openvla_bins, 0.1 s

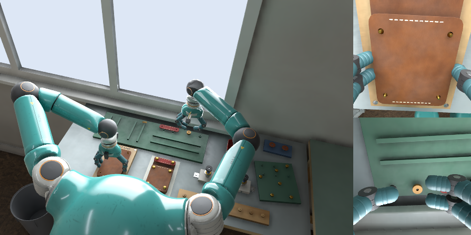R 59 49 1431, -6 70 71, -97 -21 13, 29, tips 0 -24 130, 12 22 131, -12 22 131. L -271 203 1350, -7 69 72, 97 23 -12, 91, tips 0 56 145, 12 -52 147, -12 -52 147. Base. Camera 1158, 7 -70 -71

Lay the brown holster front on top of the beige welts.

129 128 135 128 128 128 57 128 128 128 128 128 128 128 128 128 128 128 128 128 128 128 157 128 134 128 128 124 128 128 124 128 128 128 128
